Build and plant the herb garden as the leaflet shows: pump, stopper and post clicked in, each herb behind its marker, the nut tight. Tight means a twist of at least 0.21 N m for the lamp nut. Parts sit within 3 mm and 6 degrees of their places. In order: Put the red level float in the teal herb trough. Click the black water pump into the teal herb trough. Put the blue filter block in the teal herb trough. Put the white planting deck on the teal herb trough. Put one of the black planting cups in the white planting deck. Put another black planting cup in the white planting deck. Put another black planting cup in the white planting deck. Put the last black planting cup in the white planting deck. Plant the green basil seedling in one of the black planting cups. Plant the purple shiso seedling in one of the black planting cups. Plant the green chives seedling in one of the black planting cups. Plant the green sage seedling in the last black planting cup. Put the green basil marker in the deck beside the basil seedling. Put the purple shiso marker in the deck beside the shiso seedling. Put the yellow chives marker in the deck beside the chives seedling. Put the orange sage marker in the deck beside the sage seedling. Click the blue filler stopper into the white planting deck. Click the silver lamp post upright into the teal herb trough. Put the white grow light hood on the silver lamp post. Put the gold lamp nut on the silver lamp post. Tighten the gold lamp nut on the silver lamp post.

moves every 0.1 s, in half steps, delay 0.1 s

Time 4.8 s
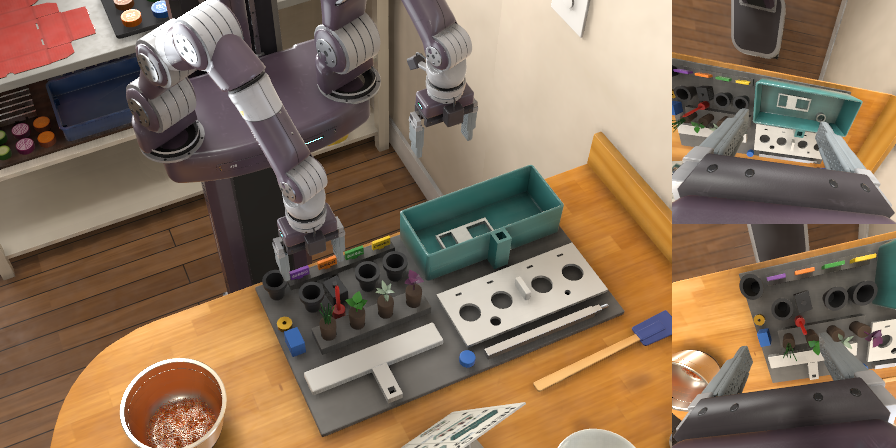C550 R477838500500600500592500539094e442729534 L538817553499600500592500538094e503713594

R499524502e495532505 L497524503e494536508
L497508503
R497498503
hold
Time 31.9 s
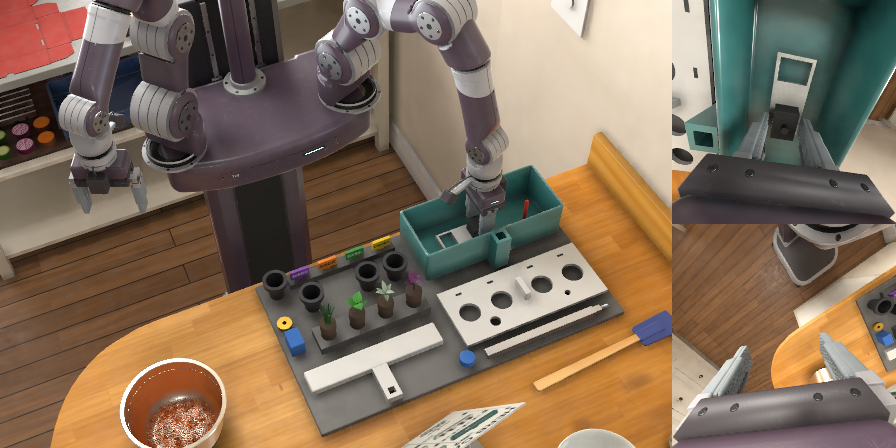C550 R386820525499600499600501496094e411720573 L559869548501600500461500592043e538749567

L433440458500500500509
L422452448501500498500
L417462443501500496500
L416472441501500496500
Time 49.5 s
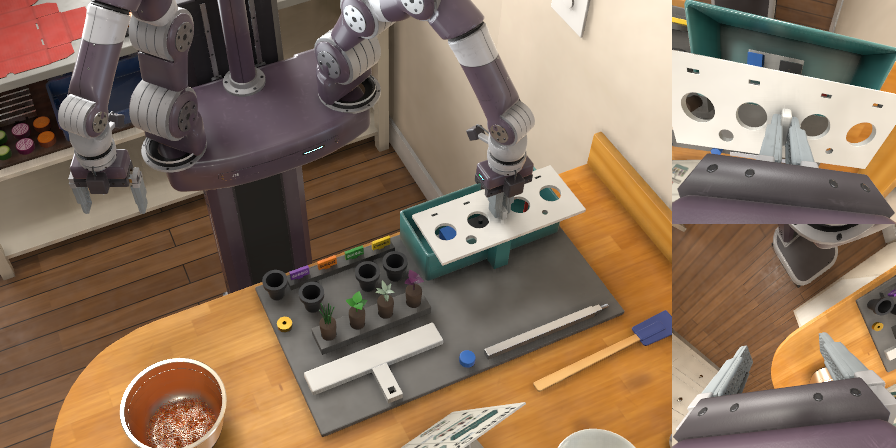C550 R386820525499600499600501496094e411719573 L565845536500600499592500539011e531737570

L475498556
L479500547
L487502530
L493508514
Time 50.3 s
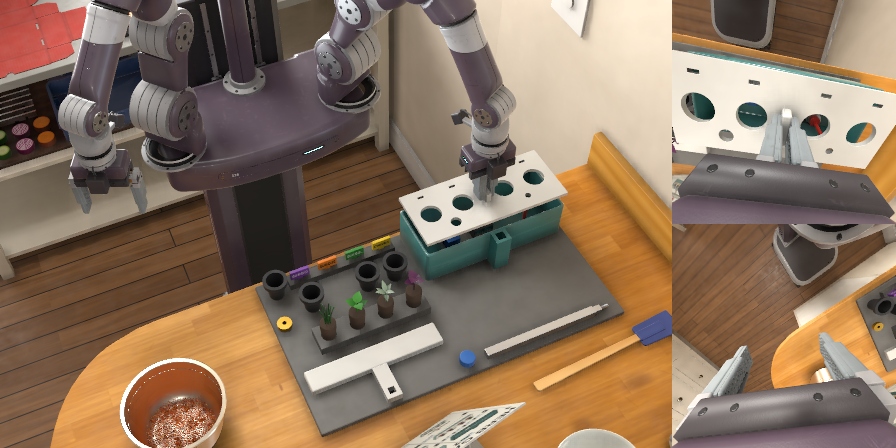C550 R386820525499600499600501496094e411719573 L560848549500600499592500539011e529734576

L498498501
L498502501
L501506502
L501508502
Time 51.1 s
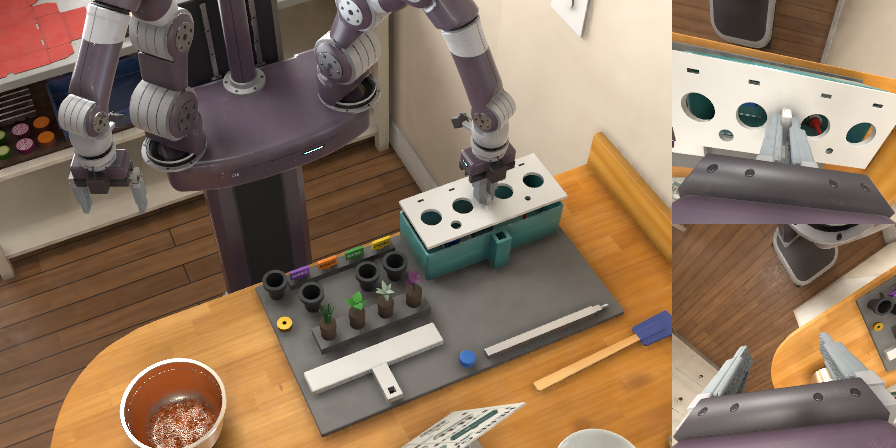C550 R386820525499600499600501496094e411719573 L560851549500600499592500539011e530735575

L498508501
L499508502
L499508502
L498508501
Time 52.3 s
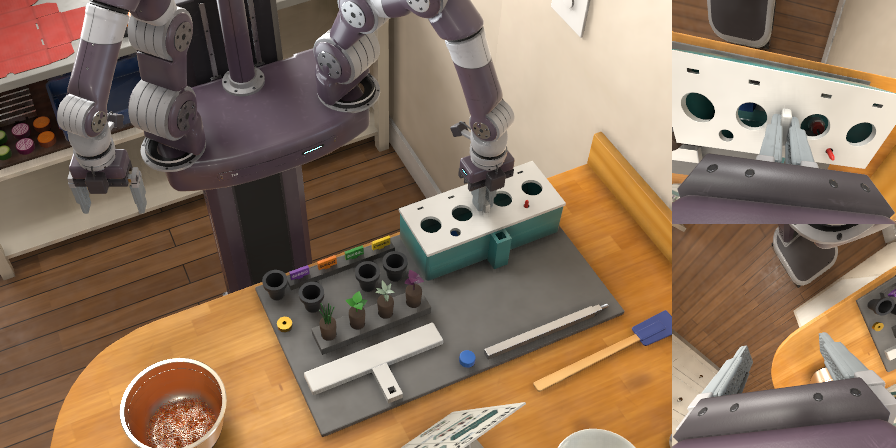C550 R385820525499600499600501496094e411719573 L560856549500600499592500539011e533739573

hold
hold
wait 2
L499498502500500500510
hold
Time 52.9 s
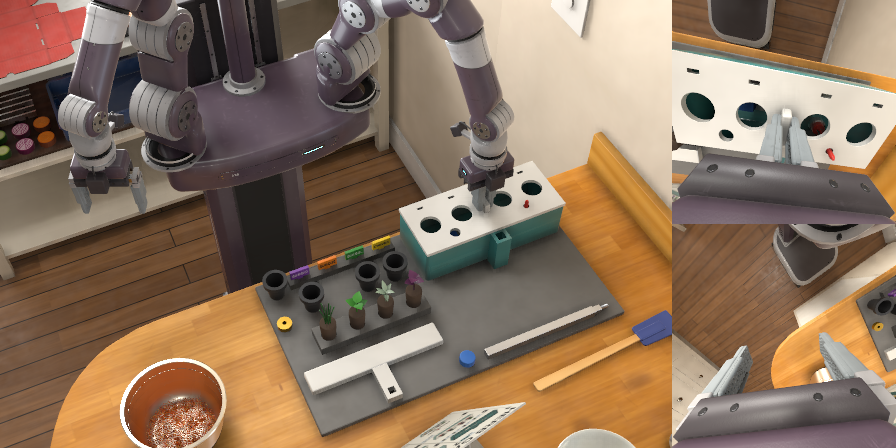C550 R386820525499600499600501496094e411719573 L560856549500600499592500539011e533738573

hold
hold
L498484501
L496456499
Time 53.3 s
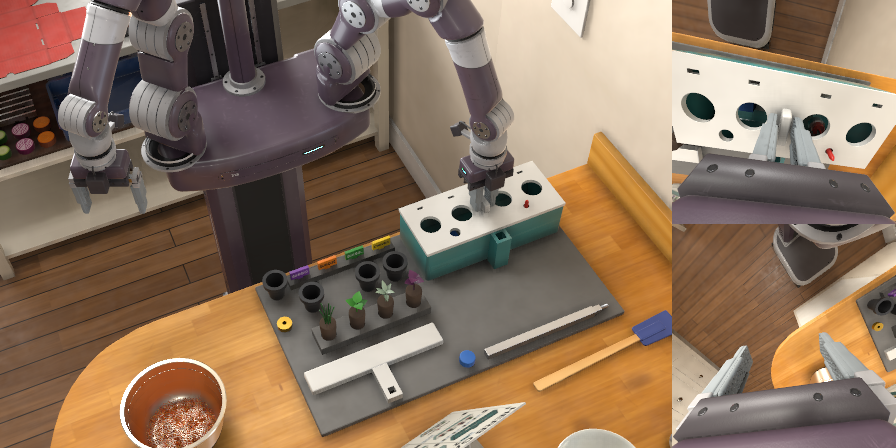C550 R386820525499600499600501496094e411719573 L560856549500600499592500539021e533738573

L487440497500500500540
L478446495500498500500
L469464494500492500500
L461484492501486502500
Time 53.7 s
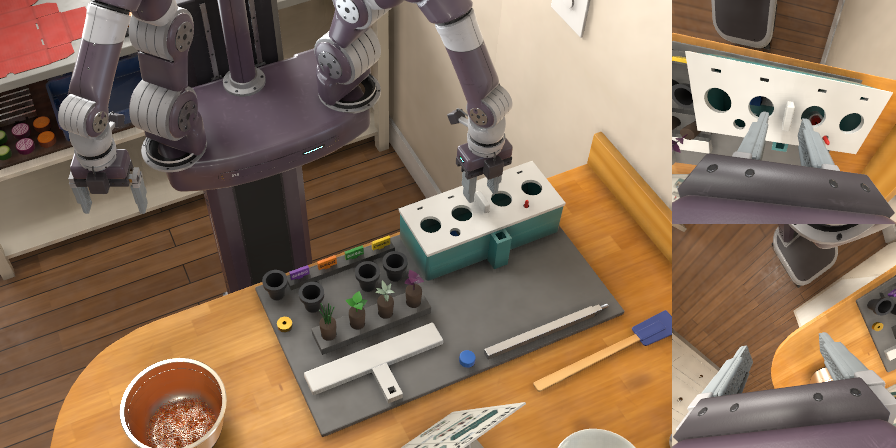C550 R386820525499600499600501496094e411719573 L558846549501600499592500539058e526732577

L444500484501478502500
L421510475500472500500
L403514470500468500500
L395514463501466502500
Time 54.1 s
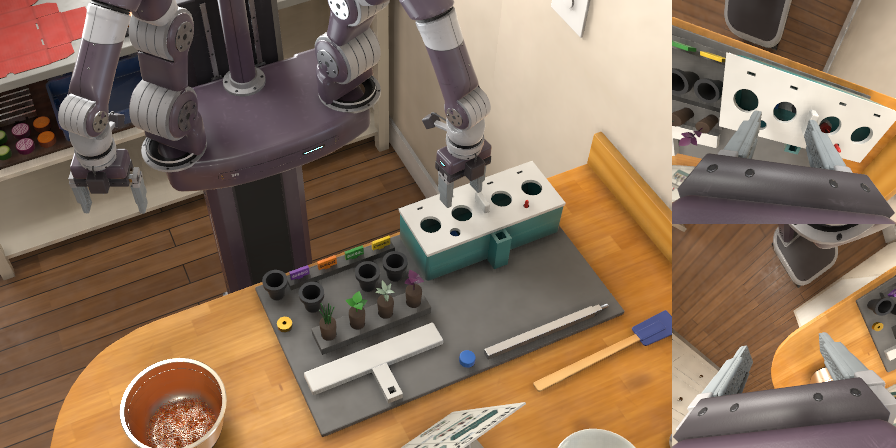C550 R386820525499600499600501496094e411719573 L546845545501600499585500553061e519730576

L395514462499466502500
L394516460499466502500
L397516455499464502500
L398516452499464502500
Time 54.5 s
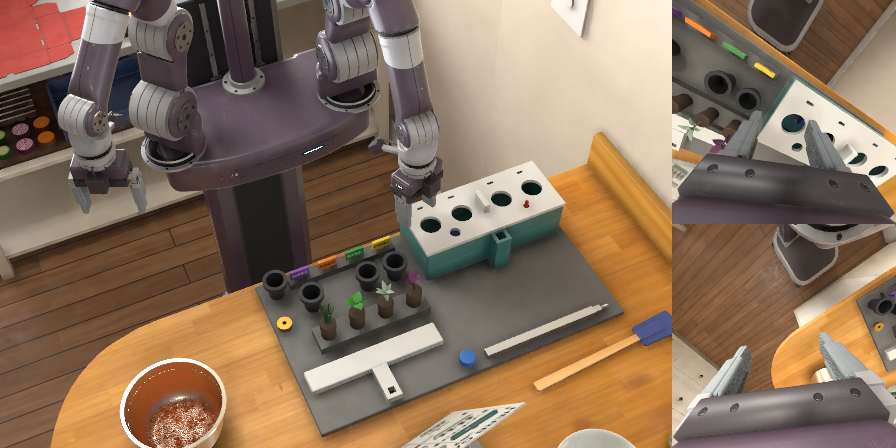C550 R386820525499600499600501496094e411719573 L523848537501600500569499573061e509731570

L400516450499466502500
L401516447499466502500
L403516445499466502500
L404516443497466503500
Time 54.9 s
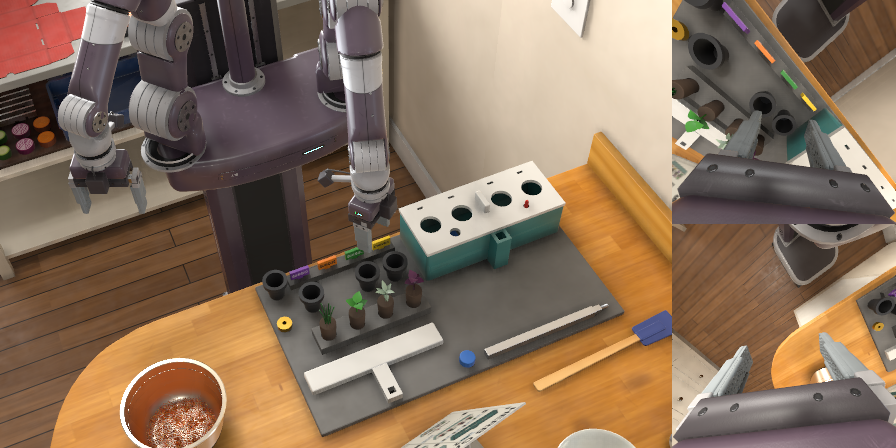C550 R386820525499600499600501496094e411719573 L502852526502600501547499588061e498734561

L408514440497466503500
L412514442499468504500
L429512450499474504500
L452510465499478502500
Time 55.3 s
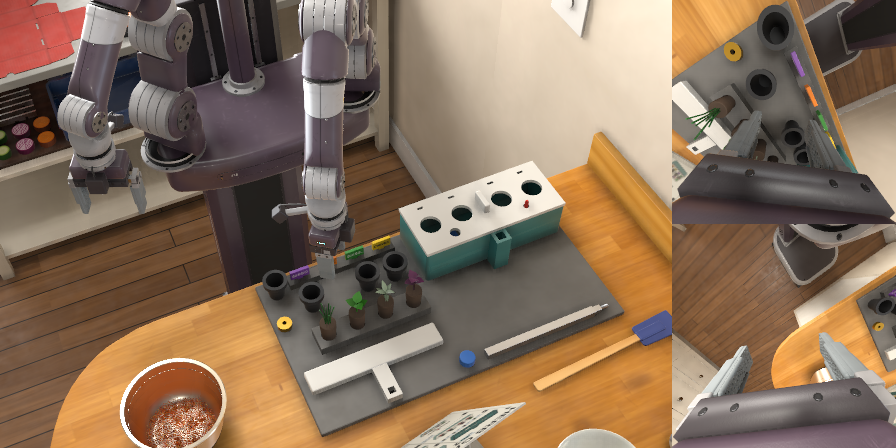C550 R385820525499600499600501496094e411719573 L482855514501600501524499597061e488740553

L469512477499486502500
L479520485499494502500
L487518491
L495508497498500501500
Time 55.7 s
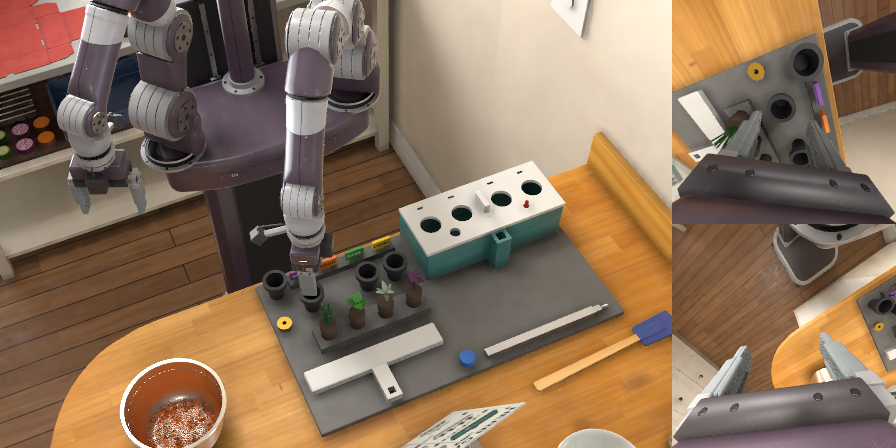C550 R385820525499600499600501496094e411719573 L474859508500600501513499599061e483745548

hold
hold
hold
hold
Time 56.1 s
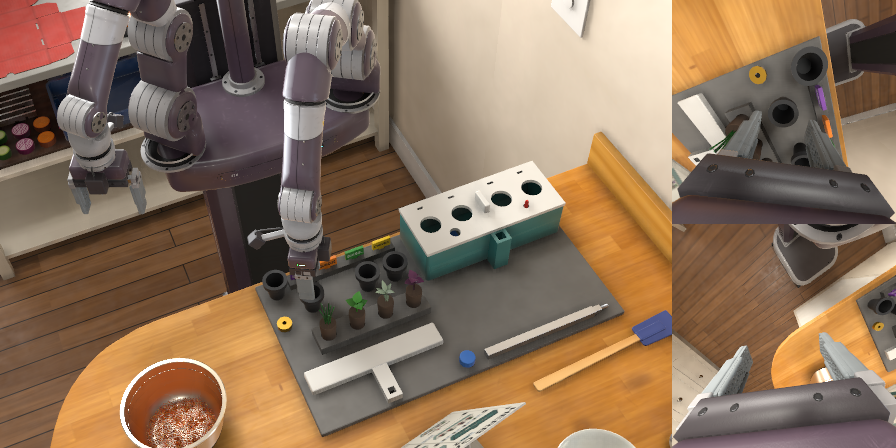C550 R385820525499600499600501496094e411719573 L473860508500600500513500599061e483746548

L502500501
L505500503
hold
hold
L501498502
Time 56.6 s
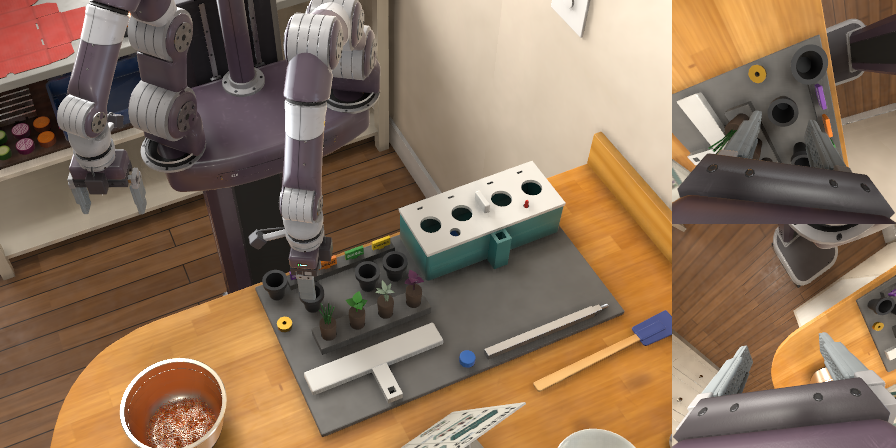C550 R385820525499600499600501496094e411719573 L474860508500600500513500599061e483746548

hold
L500510500
L499532498
L500542500
L500538500
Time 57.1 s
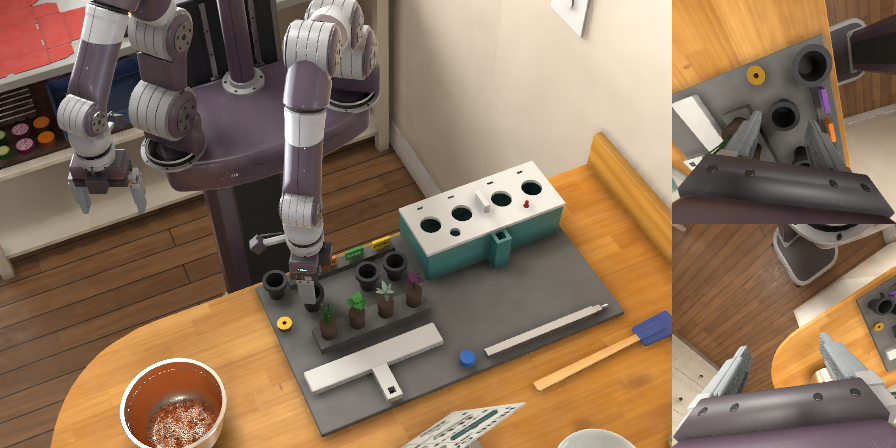C550 R385820525499600499600501496094e411719573 L473865508500600500513499599061e482748546

L501526502498498501500
L501514502
L501504502
hold
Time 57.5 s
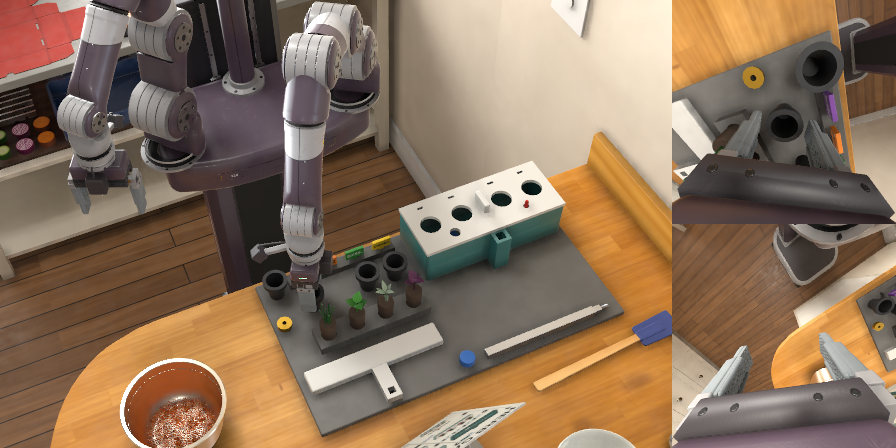C550 R385820525499600499600501496094e411719573 L473870507500600500512500599061e482752543

hold
L501498502500500500460
L501498502500500500460
L501498502500500500460
L502500501500500500490
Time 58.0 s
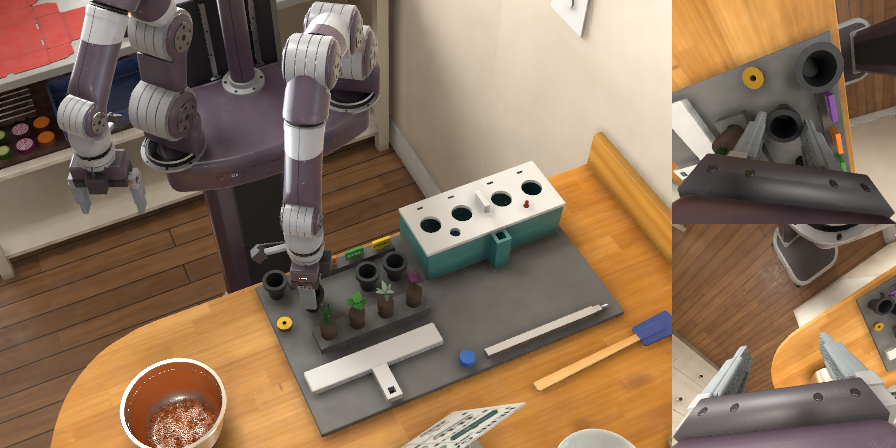C550 R385820525499600499600501496094e411719573 L473870507500600500512500599048e482753543

L505484503500500500490
L510454506500500500490
L524430514
L548420527
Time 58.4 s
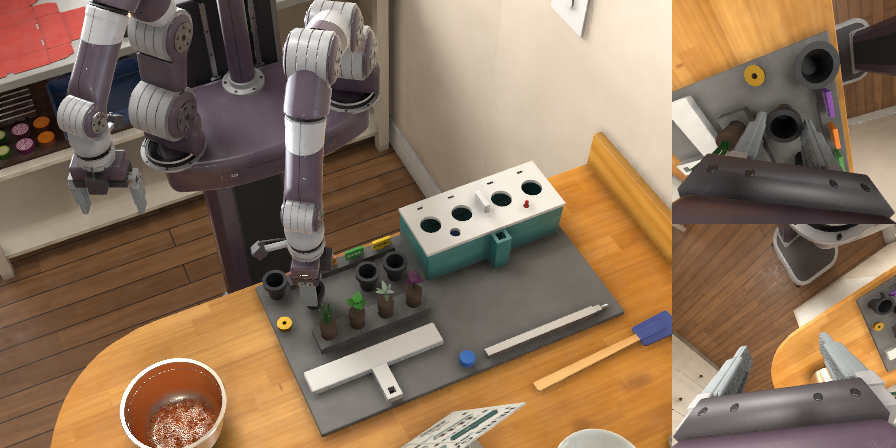C550 R385820524499600499600501496094e411719573 L474866508500600500512500599048e482749545

L570426537
L586440544
L595454547
L600466548
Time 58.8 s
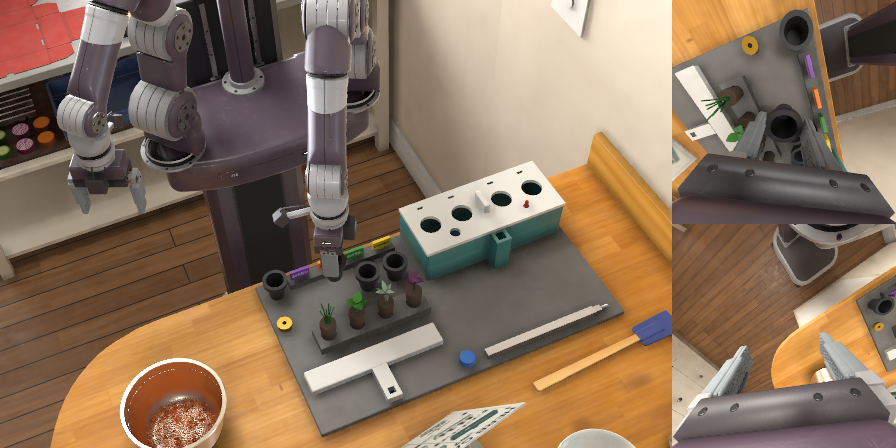C550 R385820525499600499600501496094e411719573 L487851514500600499512501599048e491737556

L602476550501500498500
L603482552
L603484554
L603484554
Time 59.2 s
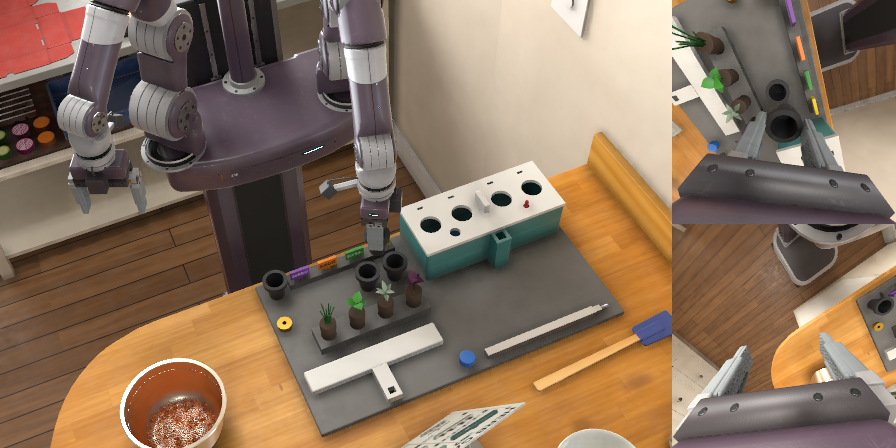C550 R385820525499600499600501496094e411719573 L509845524499600499512501599048e502731566

L603484552
L602484550
L602484550
L603484552
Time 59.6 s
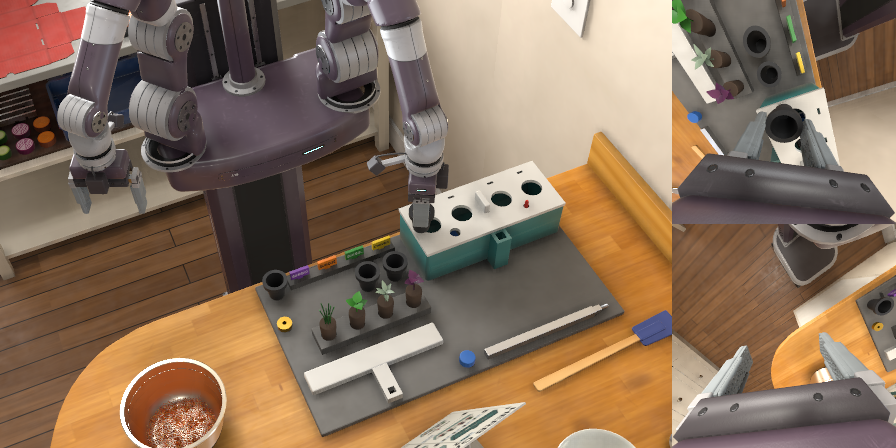C550 R386820525499600499600501496094e411719573 L531841534499600499512501599048e511729573

L603484552
L603482552
L603484552
L604486549
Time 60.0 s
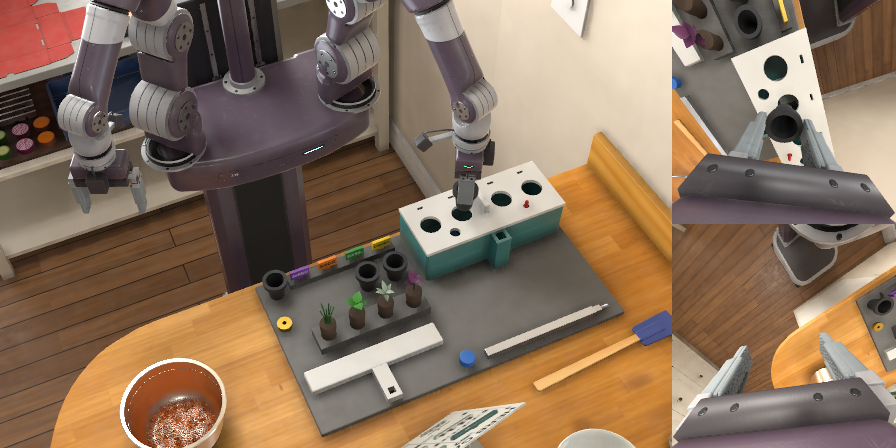C550 R386820525499600499600501496094e411719573 L553838545500600499512501599048e520729579

L602490548
L595496547
L588506545
L579518539
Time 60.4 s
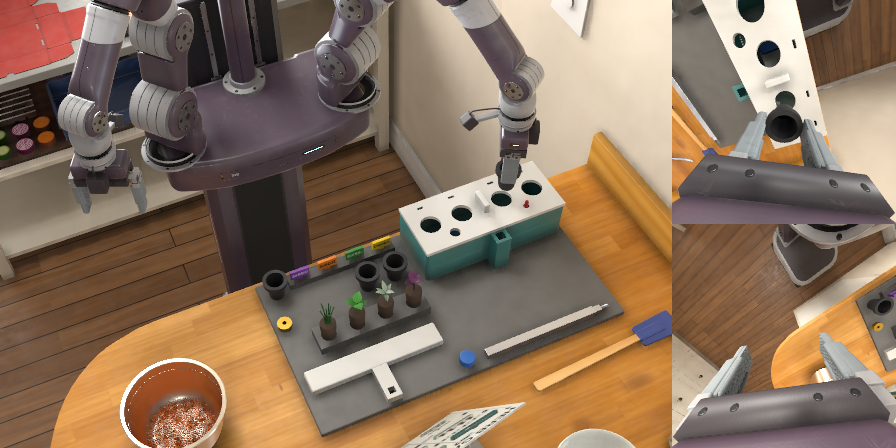C550 R386820525499600499600501496094e411719573 L574836554500600499512501599048e530732582

L557530528
L529540515
L510534506
L501516502
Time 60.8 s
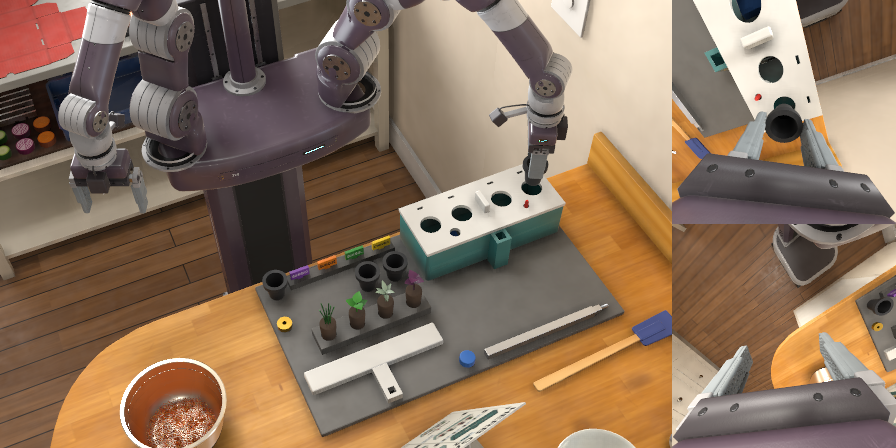C550 R386820525499600499600501496094e411719573 L587842560500600499512501599048e540738583

hold
hold
hold
hold
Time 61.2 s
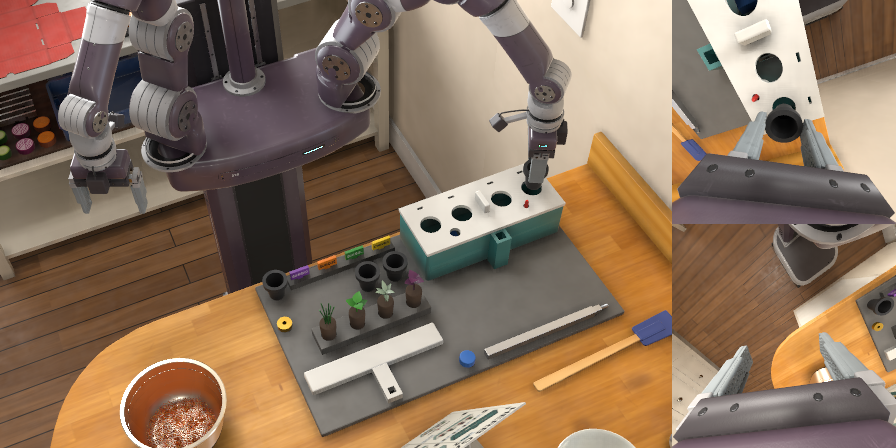C550 R386820525499600499600501496094e411719573 L587844561501600499512500599048e541739583

hold
L496498499
hold
hold
hold
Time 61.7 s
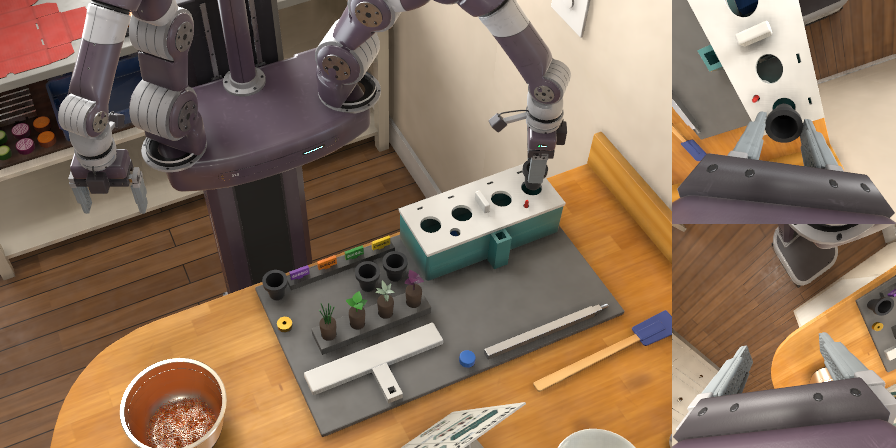C550 R386820525499600499600501496094e411719573 L587844560501600500512500599048e541739583

L498518501
L498538501499500498500
L498550501
L498548501
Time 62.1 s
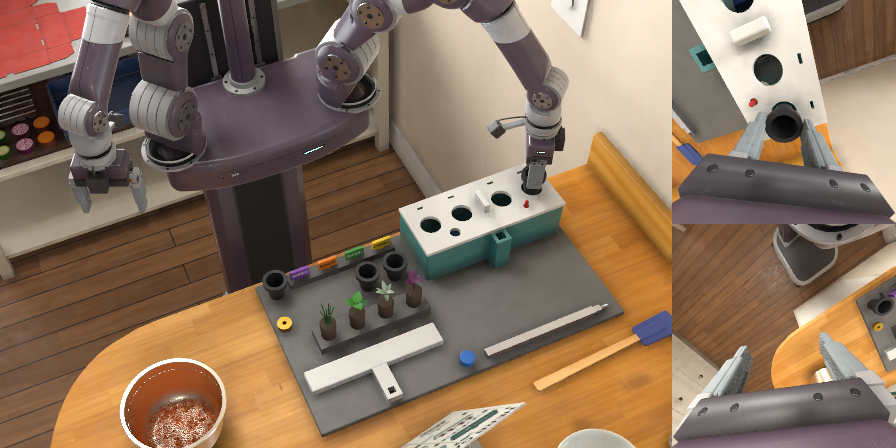C550 R386820525499600499600501496094e411719573 L587850560501600499512500599048e542741582

L498534501
L498516501
L498506501
hold
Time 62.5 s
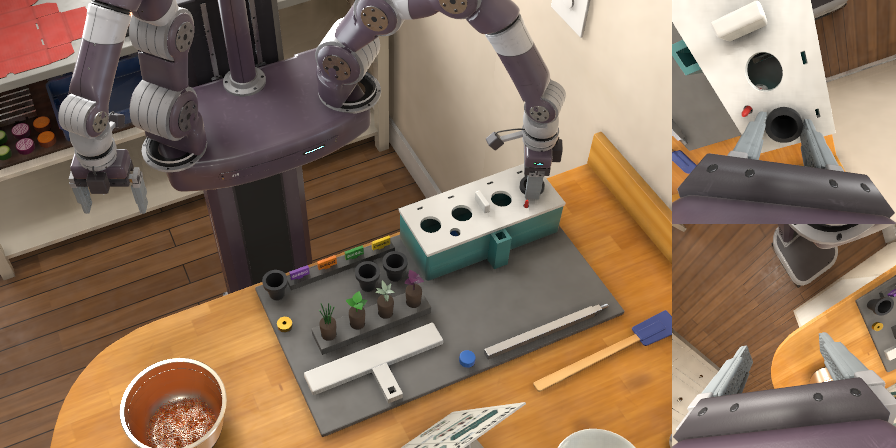C550 R386820525499600499600501496094e411719573 L587857560501600499512500599048e546745580

hold
hold
L498500501502500499510
hold
hold
